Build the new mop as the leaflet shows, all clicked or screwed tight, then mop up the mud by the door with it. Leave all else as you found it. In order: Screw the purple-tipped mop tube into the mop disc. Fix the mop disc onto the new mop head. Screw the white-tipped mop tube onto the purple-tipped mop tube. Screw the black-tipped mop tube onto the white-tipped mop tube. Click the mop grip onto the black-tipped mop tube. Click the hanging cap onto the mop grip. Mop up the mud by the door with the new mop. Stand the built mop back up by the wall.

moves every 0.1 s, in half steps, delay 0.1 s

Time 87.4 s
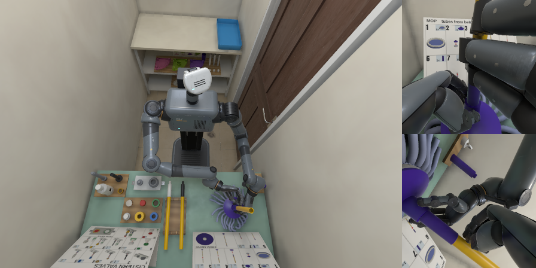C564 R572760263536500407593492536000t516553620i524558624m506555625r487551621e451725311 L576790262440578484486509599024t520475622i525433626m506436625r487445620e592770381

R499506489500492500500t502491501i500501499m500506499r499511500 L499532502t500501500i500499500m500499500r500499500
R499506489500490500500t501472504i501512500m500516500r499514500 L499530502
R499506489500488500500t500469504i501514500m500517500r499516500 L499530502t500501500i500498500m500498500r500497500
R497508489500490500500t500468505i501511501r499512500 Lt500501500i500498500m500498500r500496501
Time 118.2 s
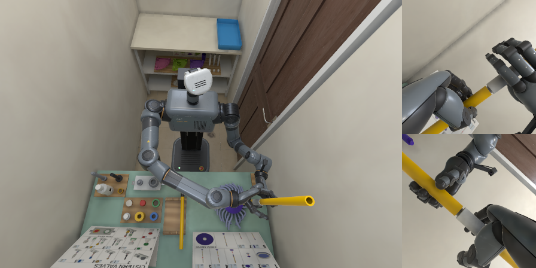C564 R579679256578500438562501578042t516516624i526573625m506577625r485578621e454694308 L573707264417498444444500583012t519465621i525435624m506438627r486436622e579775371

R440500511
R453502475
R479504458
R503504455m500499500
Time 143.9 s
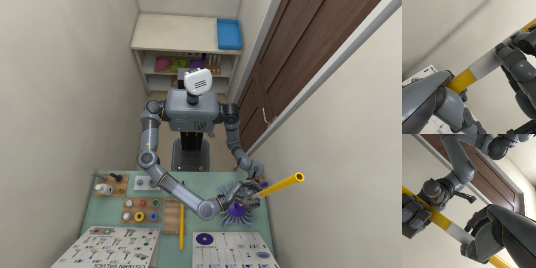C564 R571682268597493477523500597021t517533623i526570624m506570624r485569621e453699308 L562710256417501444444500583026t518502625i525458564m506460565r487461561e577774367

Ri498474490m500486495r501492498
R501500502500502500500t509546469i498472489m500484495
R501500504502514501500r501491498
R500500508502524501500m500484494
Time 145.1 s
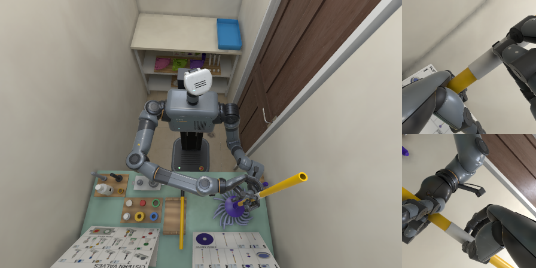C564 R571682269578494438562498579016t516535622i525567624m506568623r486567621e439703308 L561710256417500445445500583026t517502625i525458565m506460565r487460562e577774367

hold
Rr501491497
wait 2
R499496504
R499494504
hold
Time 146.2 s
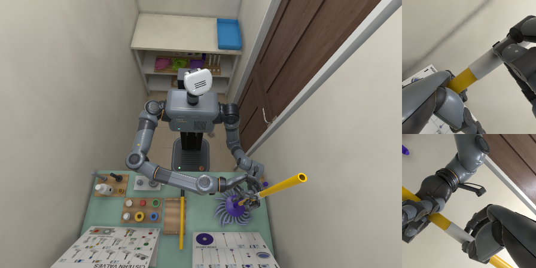C564 R571682269578494438562498578016t516535622i525567624m506568623r486566620e439703308 L561710256417500444444500583026t517502625i525458565m506460565r487459562e577774367

Lt500472501i499501538m500492546r501498538
Lt502448495i501473559m500473559r499476558
L498502499499500502500t504443488i501471547m500474542
Rt511546469r500493498 Lt504460487i500493514m500493511r498478521
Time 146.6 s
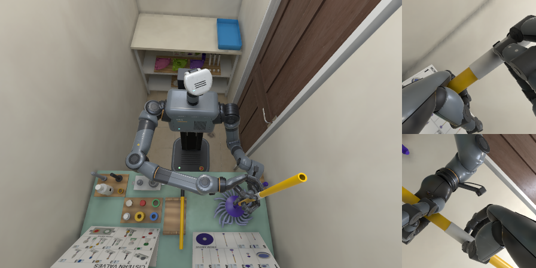C564 R571682268578494438562498578016t516535622i525567624m506568624r486566620e439703308 L561710256417501444444500583003t518468625i524449616m506447618r487450612e577774367

L500500500t498525502i501493503m500492502r499491503
Lt497534504i501490501m500487501r499491500
Lt498537502i501487501m500484502r499491500
Lt499523499i501491501
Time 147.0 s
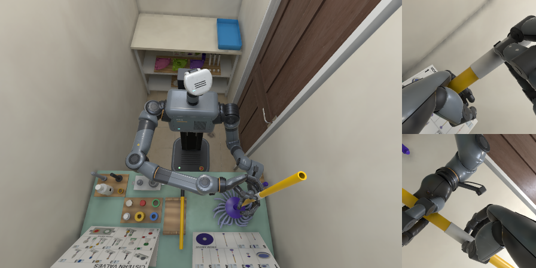C564 R571681269578494438562498578016t516535622i525567624m506568624r486566620e438703308 L562710256417500444444500583027t517476624i525433624m506433624r485431621e577774367

Lt500514499
Lt500506499
Lt500492501
Lt500487501
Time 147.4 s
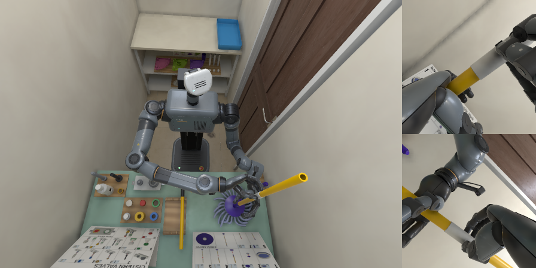C564 R571682269578494438562498578016t516535622i525567624m506568624r486566620e438703308 L562710256417500444444500583050t516493622i526427625m506427624r485427621e577774367

Lt501487501
Lt501491500
Lt501494500
Lt500496500
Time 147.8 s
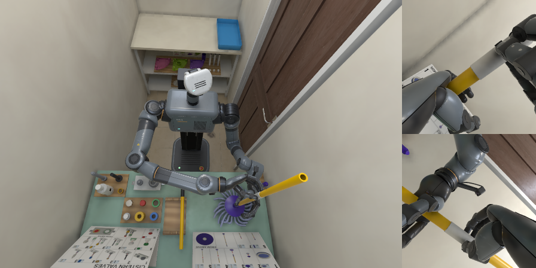C564 R571682269578494438562498578016t516535622i525567624m506568624r486566620e438703308 L562710256417500444444500583037t517480623i526427625m506427624r485427621e577774367

hold
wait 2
Lt500500501
L505496510t500501500
L515492519499502498500t500501500
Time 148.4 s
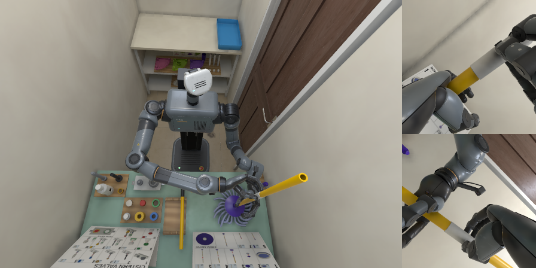C564 R571682269578494438562498578016t516535622i525567624m506568624r486566620e438703308 L562710257417500444444500583034t517477624i526427625m506427624r485427621e577775367

L525492527t500501500
L533496529499500498500t500502500
L539498531
L541498529
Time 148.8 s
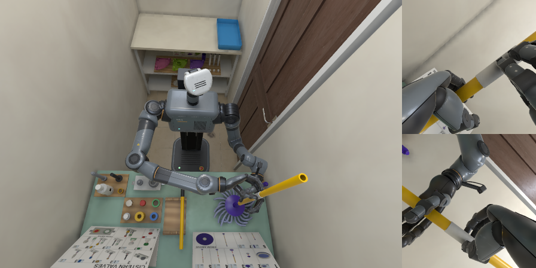C564 R571682269578494438562498578016t517535622i525567624m506568624r486566620e438703308 L569709262417501444444502583035t517479624i526427625m506427624r485427621e581774372

L541498529
L539498529
L526498518
L510500507
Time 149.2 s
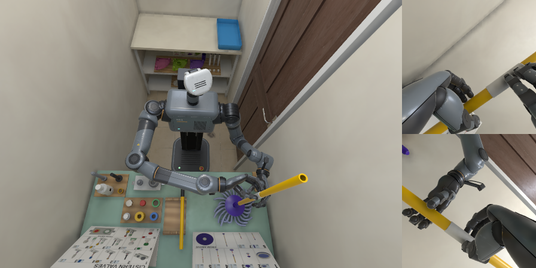C564 R572682269578494438562498578016t517535622i525567624m506568624r486566620e438703308 L577709268417501444444502583036t517480624i526427625m506427624r485427621e585773377

hold
hold
hold
L499498502
Lt500495500i499506500m500505500r500505500
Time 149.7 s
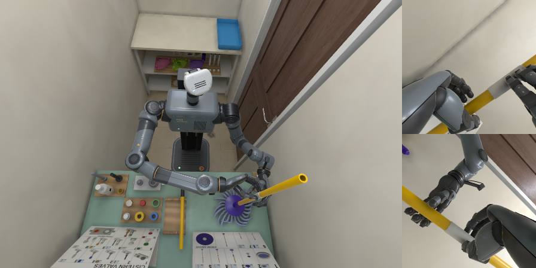C564 R571682269578494438562498578016t517535622i525567624m506568624r486566620e438703308 L577709268417501444444502583036t517480624i526427625m506427624r485427621e585773377

hold
L499498504t500495500i499507500m500505500r500505500
Lt500495500i499507499m500505500r500505500
Lt500496500i499507499m500505500r500505500
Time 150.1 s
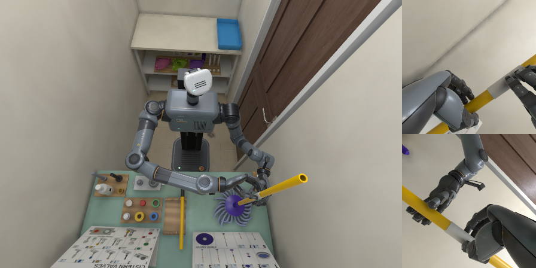C564 R571682269578494438562498578016t517535622i525567624m506568624r486566620e438703308 L577708268417501444444502583023t517474624i525435625m506433624r486433621e585773378

Lt500496500i499506500m500505500r500505500
Lt500501500i500499500m500505500r500505500
Li500499500m500505500r500505500
Lt501489497i499507498m500502499r500501500
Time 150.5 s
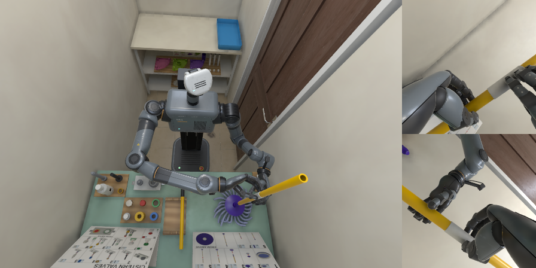C564 R571682269578494438562498578016t517535622i525567624m506568624r486566620e438703308 L577709268417501444444502583020t517475624i525437625m506438625r486438621e585773378

Lt504466487i498519493m500506496r500504499
Lt507450473i498529487m500512494r501507497
Rt511545469m500485494r500494498 Lt509446466i497532483m500515492r501509497
L500500500
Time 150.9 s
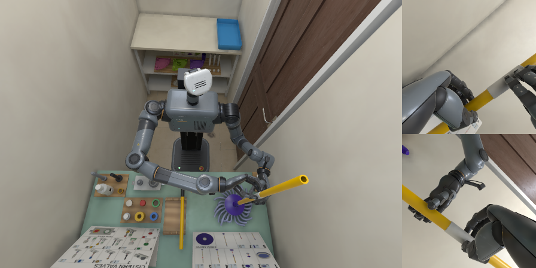C564 R571682269578494438562498578016t517535622i525567624m506568624r486565620e438703308 L577708268417501444444502583015t516471623i525439625m506438624r486438621e585773378

hold
Lt510448467m500516493r501509496
hold
R499496504501506498500
R500496506502516499500
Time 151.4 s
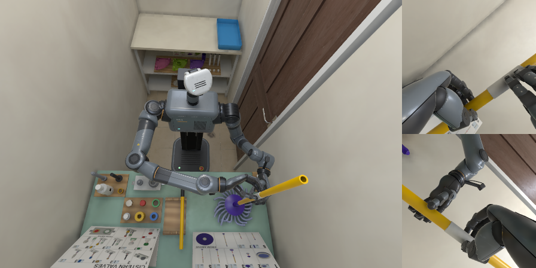C564 R571682269578494438562498578016t517535622i525567624m506568624r486565620e438703308 L577709268417501444444502583015t516470623i525439625m506439624r486438621e585773378

R502496507502526499500
R501496509502530499500
R501496509502530499500
R503498505501532498500t506538474i498475489m500485495r500496499 Lt509450468i497534482m500516492
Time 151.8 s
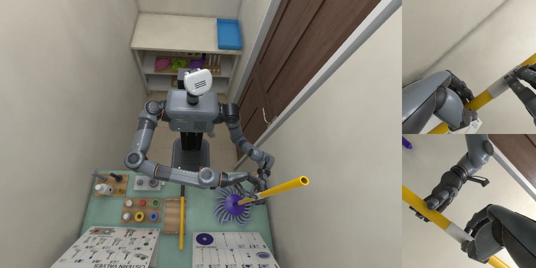C564 R572681269568494427573497568005t519544619i525564623m506566623r486563619e438701308 L577709268417501444444502583014t516469623i525438625m506438624r486438621e586773378

R501502502502532499500t503522486r500498500
R501502502502530499500t502518489i498478492m500498501
R502500501500520500500t502515491i498480493m500499501 Lr500507498
Rt497484510i501506502m500504506r500500502
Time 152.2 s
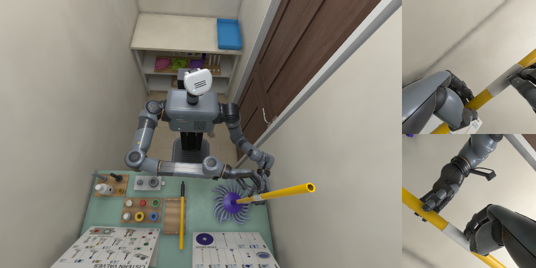C564 R572681270550495413587496550000t519558614i525563623m506553619r486559619e440697308 L577709268417501444444501583015t517470623i525438625m506438624r486439620e585773378

Rm500503505
Rm500502504r500499502
R498500501m500499502r500497501 L498500501500500500500
R500500500t499500500i499492498m500499500
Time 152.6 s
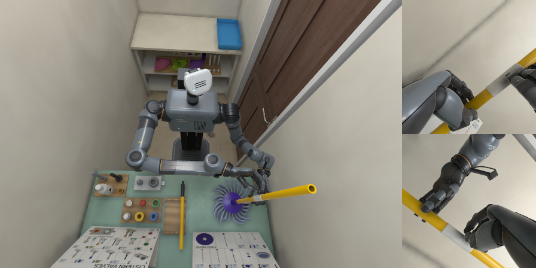C564 R572681271547495412588496547000t519554620i525568625m506552623r486558621e441696308 L577709267417501444444501583015t517469623i525438625m506438624r486439621e585773377

Rt503522486i498479493m500494496
Rt507538469i497470487m500488492r500498500
Rt508538467i498472486m500487492
Rt508535470i498472487m500488493 L498498499t508450469i497533482
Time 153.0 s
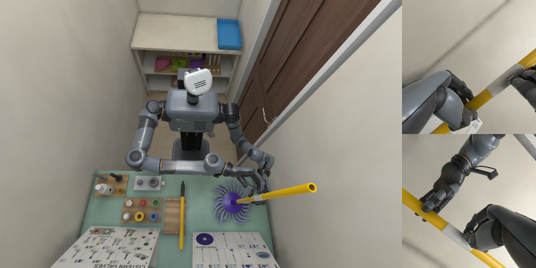C564 R572681271546495412588496547000t518558617i525563623m506550622r487555621e441696308 L577709268417501444444501583015t517470623i525438625m506438624r486439621e585773378

R500500500500496500500t506526478i498477490m500492496r500502500 Lt503473490i499517494m500508497r500504499
R498500499500490500500t501501495i499491497m500505500r499509500 Lt501500500i500500501m500500501r500499500
R496500499500488500500t499470505i501507502m500514502r499513500 Lt500501500i500499500m500499500
R497500497500488500500t498461506i501512503m500519503 Lt500501499i500498499m500498499r500498500
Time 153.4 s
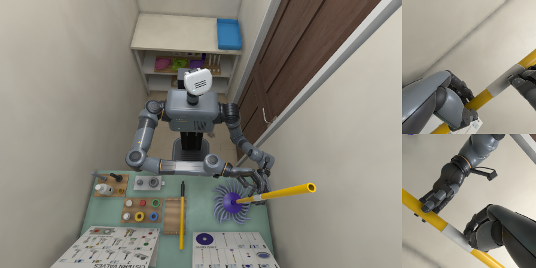C564 R572681271550495414586496551000t518556616i525563623m506551621r486560621e439697308 L577709268417501444444501583018t517472624i525437626m506438625r486438621e585773377

R497498497498490499500r499510500 Lt500500499i500498499m500498499r500497500
R498498499498490499500t499482502i501506500m500514502 Lt500502500i500497500m500497500r500496500
R493496502501486502500m500506500 L493500504t500507500i501492500m500492500r499492500
R486492504501480504500t500499500m500503500 L478498510t500513500i501488500m500487500r499487500
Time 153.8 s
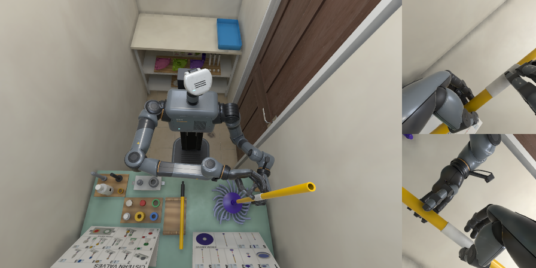C564 R571681271557494418582497558036t516520623i526574626m506572625r485572621e438698309 L577709268417501444444501583023t517474623i525434625m506434624r486435621e585773378

R479486506501476504500 L476496509t500517500i501485500m500483500r499486500
R475484507503474505500t500501501i500499500m500499500 Lt500514500i501487500m500486500r499486500
R477484506502472507500 L498500501t500507500m500492500
R479486506502472507500t501501501
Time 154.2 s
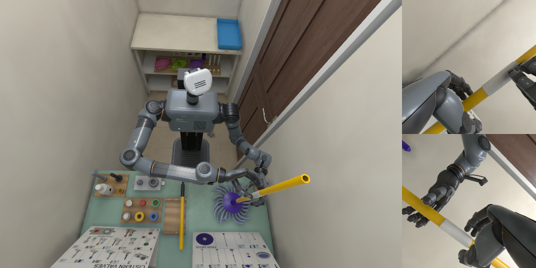C564 R567678273571497430570499571037t516520623i526573625m506573625r485573621e432694310 L573708269417501444444501583058t517491623i527417625m506416624r484418621e584774378

R486488504501480504500
R493494502
hold
hold
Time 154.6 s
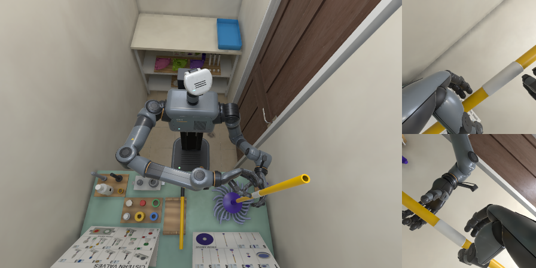C564 R565676273579500439561500579036t517521624i526573625m506573625r485573621e431692310 L573708269417501444444501583060t517492623i527416625m506415624r484415621e584774378

hold
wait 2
R500502500 L501500498
hold
hold
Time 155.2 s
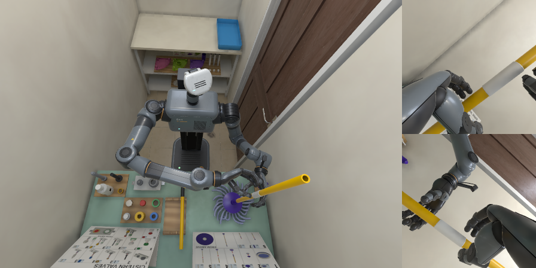C564 R565677274579500438562500579035t517521624i526573625m506573625r485573621e431692310 L573708269417501444444501583060t517492623i527416625m506415624r484415621e584774378

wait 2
R499496502 L499498502
R500488500e500490500 L499490502e499490502
R500478500e500478500 L500478500e499478502
R499468502e500468500 L500466500e499466502
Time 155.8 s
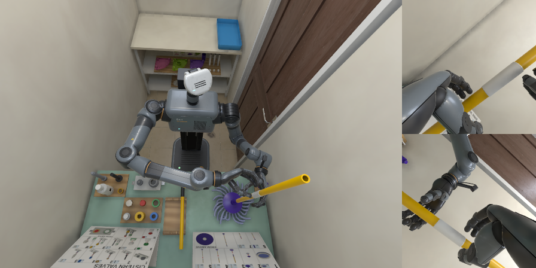C564 R565675273579500438562500579035t517521624i526573625m506573625r485573621e431690310 L573707269417501444444501583060t517492623i527416625m506415624r484415621e584772378

R499460502e500460500 L498458499e500460500
R500450500e502452501 L498450501e501456496
R500446500e502448501 L499446502e504456493
R500452500e500452500 L502452501e504458495
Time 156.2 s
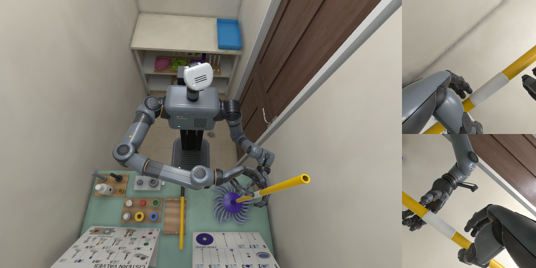C564 R565667273579500438562500579035t517521624i526573625m506573625r485573621e431683310 L573699269417501444444501583060t517492623i527416625m506415624r484415621e584765377

R500460500e500460500 L500460500e500460500
R499462502e500462500 L500462500e498460501
R499458502e500460500 L500458500e500458500
R500460500e500460500 L500458500e500458500
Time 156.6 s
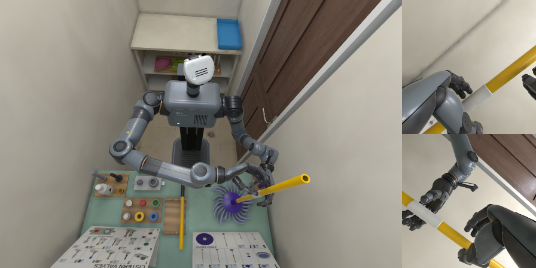C564 R565657274579500438562500579035t517521624i526573625m506573625r485573621e431673311 L573689269417501444444501583060t517492623i527416625m506415624r484415621e584756377

R500460500e500460500 L500458500e500458500
R500458500e500458500 L500458500e500458500
R500458500e500458500 L500460500e499458502
R500460500e500460500 L499460502e499458502
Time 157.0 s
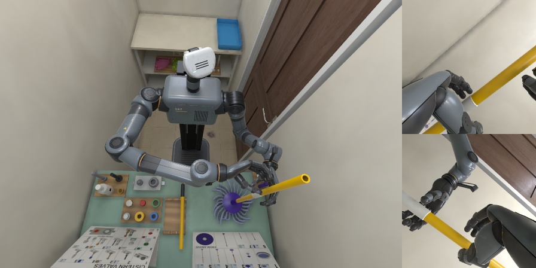C564 R565647273579500438562500579035t517521624i526573625m506573625r485573621e431662311 L573679269417501444444501583060t517492623i527416625m506415624r484415621e584745377

R499458502e500460500 L499458502e500458500
R499458502e500458500 L500458500e500458500
R500456500e500456500 L500456500e501458498
R500460500e500460500 L500460500e498460499
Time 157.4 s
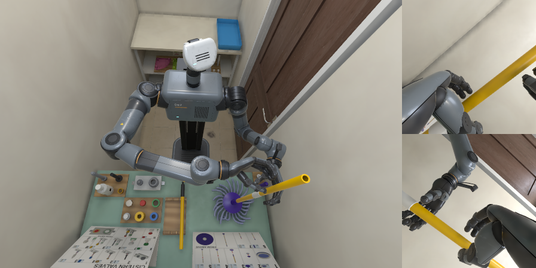C564 R565638274579500438562500579035t517521624i526573625m506573625r485573621e431653311 L573670269417501444444501583060t517492623i527416625m506415624r484415621e584736377

R500462500e500462500 L500460500e498460501
R500460500e500460500 L498460499e499458502
R498456499e500458500 L498458499e499458502
R498462501e498462499 L499462502e499458504
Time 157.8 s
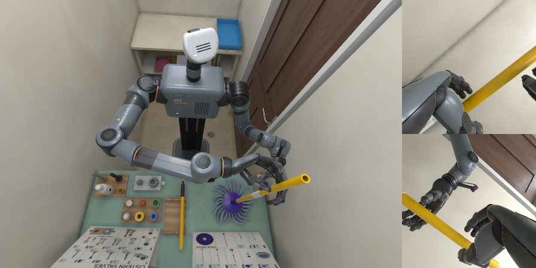C564 R565629273579500438562500579035t517521624i526573625m506573625r485573621e431644310 L573661269417501444444501583060t517492623i527416625m506415624r484415621e584727377

R499472502e498470499 L499472502e495464509
R500484500e500482500 L500484500e496478507
hold
hold
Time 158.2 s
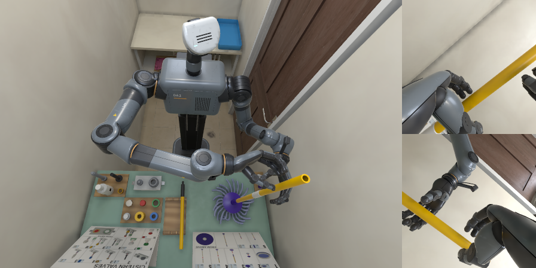C564 R565624274579500438562500579035t517521624i526573625m506573625r485573621e431640310 L573656269417501444444501583060t517492623i527416625m506415624r484415621e583721378

R488540505508512500500 L500490500
R476580511515524500500 L500480500
R469598513516530501500 L499476502
R467594513516530501500 L498474501
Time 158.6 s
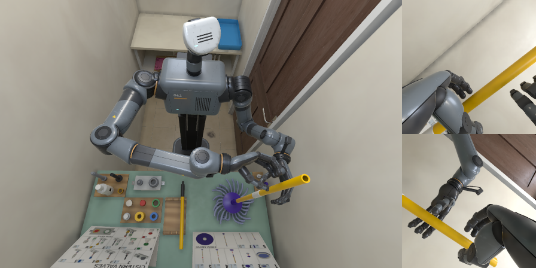C564 R562636274571505430570495571035t517521624i526573625m506573625r485573621e425648311 L574654269417501444444501583060t517492623i527416625m506415624r484415621e585721376

R469596511519530500500 L498476501
R471596506519528500500 L500478500
R469600499521526500500 L501472502t503501501
R467594498523524499500 L502474501
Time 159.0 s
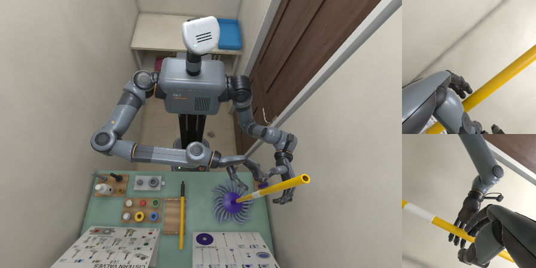C564 R554657276555515418584487553036t517521624i526573625m506573625r485573621e420662314 L573649269417501444444501583060t516492623i527416625m506415624r484415621e587719372

R461592496525522499500 L500474500
R458590493525520499500 L499474502
R456588486529516501500 L499472502
R456586480531514501500 L499472502t499500500
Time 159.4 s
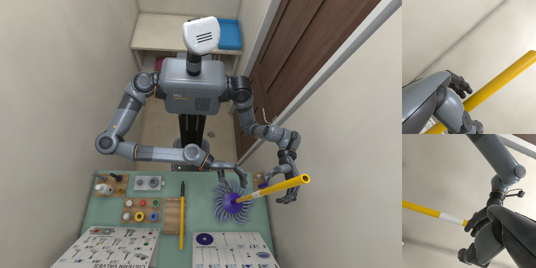C564 R546678274542531415591477536035t517521624i526573625m506573625r485573621e416674320 L573643269417501444444501583059t517492624i527416625m506415624r484415621e589717368

R453584475533510502500 L500472500
R450584472535506502500 L500472500
R447582469534504504500 L502472501
R446582471536502507500 L502470501
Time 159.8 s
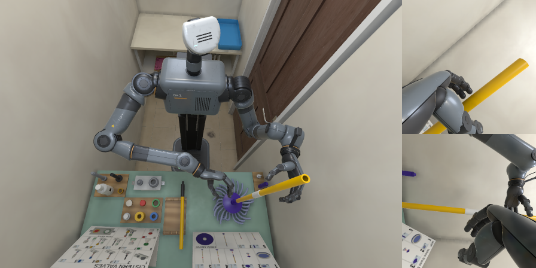C564 R537694270536549421593472525035t517521624i526573625m506573625r485573621e411676324 L574638269417501444444501583060t517492624i527416625m506415624r484415621e591716365

R447582473536500507500 L502472501
R447582473535498509500 L502472501499498502500
R449584476535498509500 L502474501
R450586478534498511500 L500474500
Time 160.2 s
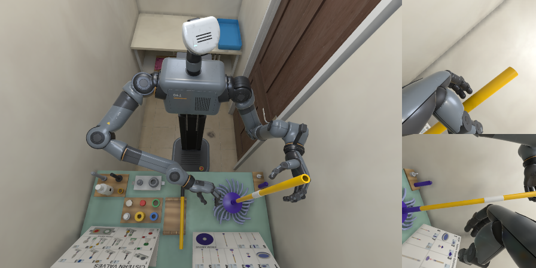C564 R523715264533572439594471516035t517521624i526573625m506573625r485573621e406667323 L574631269417500443443501583060t516492624i527416625m506415624r484415621e594712359

R451590483533498510500 L500476500
R452588485530498511500 L502478501
R455590490530498511500 L502478501
R456590493528498511500 L502478501
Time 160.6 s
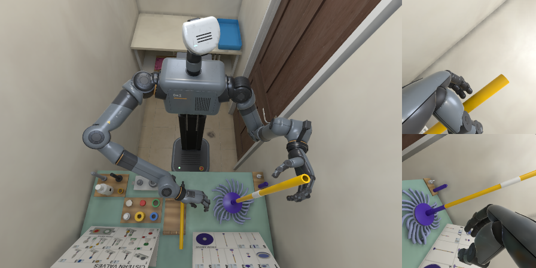C564 R513735261528586458596475512035t517521624i526573625m506573625r485573621e412657318 L574626269418500443443501582060t516492624i527416625m506415624r484415621e597709355

R457592497526500510500 L502480501
R460594500526500510500e543512482 L502480501
R461596503526500512500 L499480502
R461596505524500511500 L499480502
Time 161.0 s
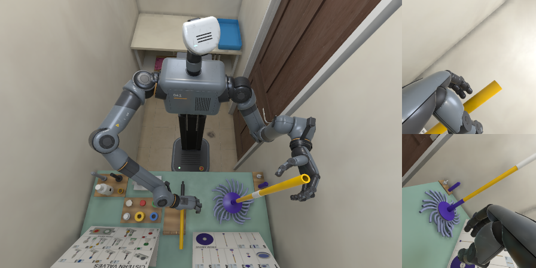C564 R505753261522594474597479508035t517521624i526573625m506573625r485573621e419658314 L575622269418500443443501582060t516492624i527416625m506415624r484415621e598707353

R463596505522502511500 L501480502
R462598507522502511500 L502482501
R463596505522502509500e550574507 L502482501
R467588506520502508500e542586519 L502484501
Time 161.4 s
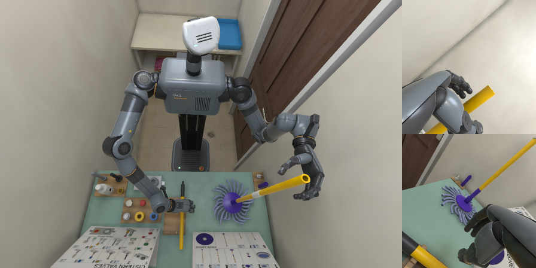C564 R496774262514599491599486504035t517521624i526573625m506573625r485573621e430667312 L575618269418500443443501582060t516492624i527416625m506415624r484415621e600704350

R478556504512502508500e524560518 L500490500
R491520501e506522508 L499496502
hold
hold
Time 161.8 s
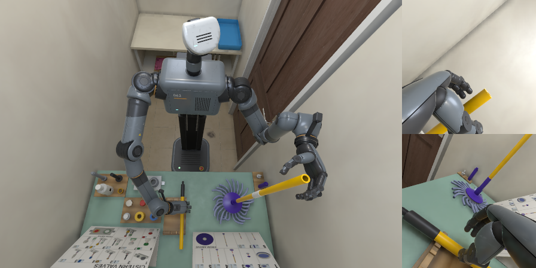C564 R491786263510600501599490502035t517521624i526573625m506573625r485573621e436679315 L575616269418500443443501582060t516492624i527416625m506415624r484415621e601702349

hold
hold
R499500498
R499498498
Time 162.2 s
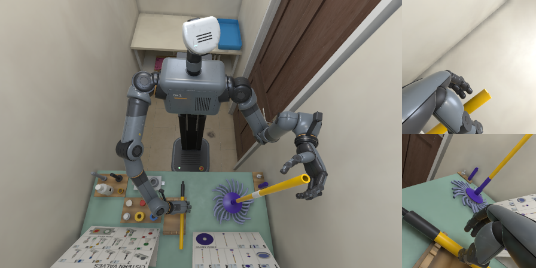C564 R491786263510600500600490502035t517521624i526573625m506573625r485573621e436679315 L575616269418500443443501582060t516492624i527416625m506415624r484415621e601702349

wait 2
R500500500
hold
R500510500t500505500i499494500m500495500r500495500 L501500502t500495500i500505500m500505500r501506500
R499526502t501514497i499491498m500496499 L505502506t500490500i499510500m500511500r501511500
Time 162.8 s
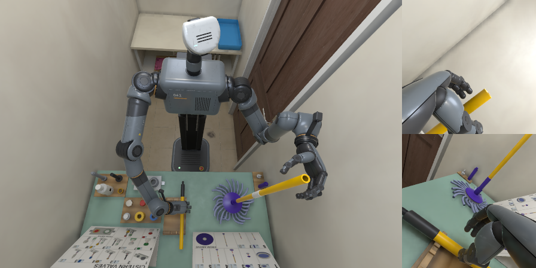C564 R491786263510600500600490502035t517521624i526573625m506572625r485572621e436680315 L575616270418500443443501582059t516491624i527416625m506415624r484415621e601702349

R501540504t500502500i500496500m500498500r500498500e519556527 L506502506t500489500i499511500m500512500r501512500
R500548500t500506499i500495499m500498500r500499500e532576539 Lt500490500i500505500m500505500r500505500
R493552504t502519494i499488496m500493498e545578545 Lt500497500i500505500m500504500r500504500
R493540504500502500500t500498501i500501500m500499500e550562542 Lt500497500
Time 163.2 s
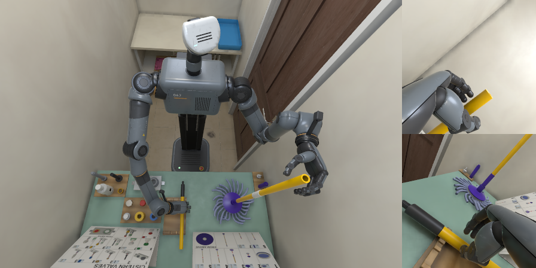C564 R491795263510600501600490502020t517529623i525565624m506568624r485569621e443694323 L576616270418500443443501582037t516480624i526426625m506426625r485426621e601703350

R502518499498500499500i500504501e537538530 L500500500t501491498i499508498m500504499
R506510500t499492502i500503501e520522517 L501502498502500501500t500498500i500501500m500501500
Ri500501500e505506504 Li500499500
Rt500499500
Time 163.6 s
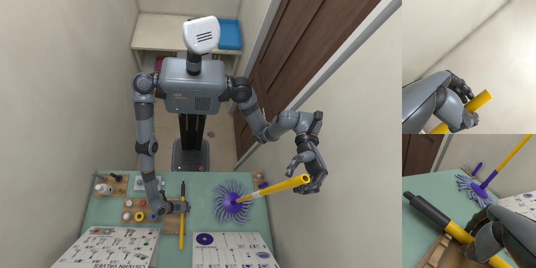C564 R491799264510599500599490502026t517526624i525568625m506568624r486568621e448699327 L576616270418500443443500582028t517475623i526431624m506429624r485429621e601703350

R498500499
hold
Rt500501500
L499500502
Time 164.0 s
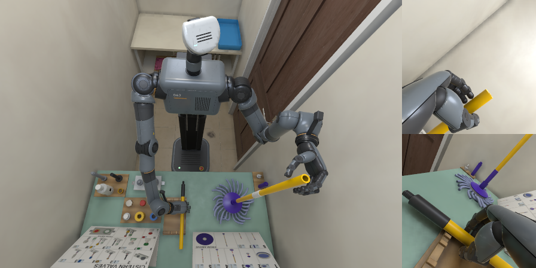C564 R491799264510599500599490502026t517525624i525568624m506568624r486568621e448699327 L576616271418500443443500582031t517477624i526429625m506429624r485429621e601703350

hold
hold
hold
hold
